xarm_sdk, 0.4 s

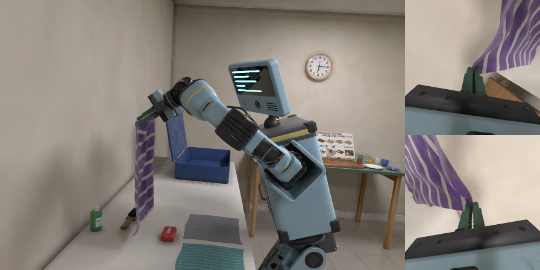R 603 6 535, 82 -1 -57, 57 0 82, 6. L 601 233 535, 81 0 -58, -58 -1 -81, 3. Base. Camera 286 1285 662, 7 -98 -16, -99 -9 6
right.set_servo_cartesian([602.7, 5.7, 535.1, 124.9, 0.2, 89.4])
right.set_gripper_position(44)
left.set_servo_cartesian([600.6, 232.8, 535.5, -125.5, -0.5, -89.9])
left.set_gripper_position(23)
base.move(0.0, 0.0, 0.0)

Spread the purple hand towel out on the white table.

right.set_servo_cartesian([602.6, 4.7, 535.2, 124.8, 0.1, 89.4])
right.set_gripper_position(57)
left.set_servo_cartesian([600.5, 231.8, 535.7, -125.5, -0.5, -89.8])
left.set_gripper_position(40)
base.move(-21.1, -63.5, -0.1)
